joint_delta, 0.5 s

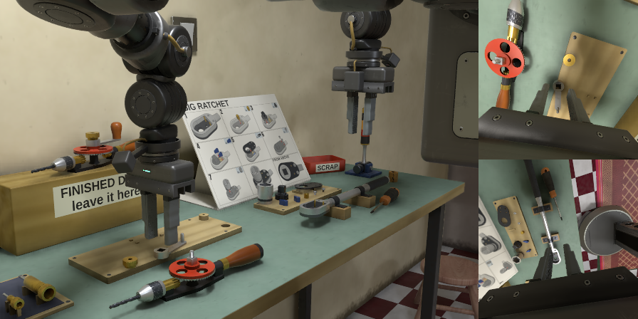R joints 118 42 -118 128 -71 10 83, 444 -285 889, 0 0 -100, -100 0 0, 22. L joints 92 14 -110 85 -71 3 73, 566 133 754, 0 0 -100, 100 4 0, 36. Torso joints 633. Camera -28 627 1033, 64 -74 -20, -76 -65 0

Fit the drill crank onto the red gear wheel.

R500500500499500500500500 L487498495492510490493500
